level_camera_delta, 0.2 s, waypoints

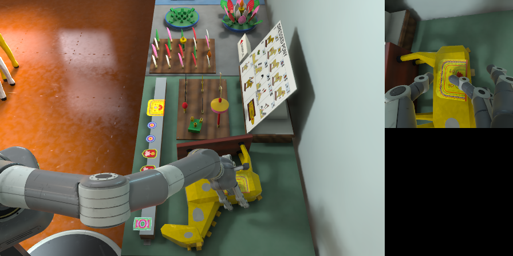R 140 1157 693, 43 85 30, 8 29 -95, 34, tips 0 -47 176, 30 94 176, 0 10 176, -30 94 177. Base. Camera 1266, -1 78 63, 100 1 0

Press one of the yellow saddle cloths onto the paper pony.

R499490500500500501501t500508500i500530481m500507503r500530480 B500500500
